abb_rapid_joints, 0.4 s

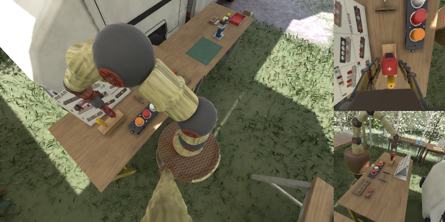R joints -31 9 29 94 0 48 109, 493 282 201, -1 -1 -100, -97 -22 1, 58. Torso joints 270. Base. Camera 24 160 896, 31 -24 -92, -60 -80 0
MoveAbsJ [-31.4,9.0,29.4,94.2,-0.2,47.7,108.7], vmax, fine, tool0;
g_MoveTo 58.4;
Set_torso [269.6];
Set_base [0.0,0.0,0.0];

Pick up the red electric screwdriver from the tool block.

MoveAbsJ [-31.4,11.5,31.9,94.4,-0.3,42.3,108.7], vmax, fine, tool0;
Set_base [0.0,-0.1,0.0];
